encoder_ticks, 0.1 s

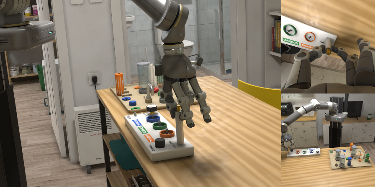R joints 10 73 -35 53 18 72 -15, 726 -315 130, 2 -2 -100, 70 -71 3, 15, tips 0 -20 176, 30 97 175, 0 19 177, -30 99 175. Torso joints 893. Base. Camera 951 -1618 534, -24 94 -25, 97 23 -7
2164,2882,1653,2652,2250,2868,1872,15,0,-20,176,30,97,175,0,19,177,-30,99,175,893,0,0,2048

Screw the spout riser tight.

2142,2907,1588,2637,2300,2901,2138,0,0,-10,172,30,95,175,0,4,172,-30,97,176,893,0,0,2048
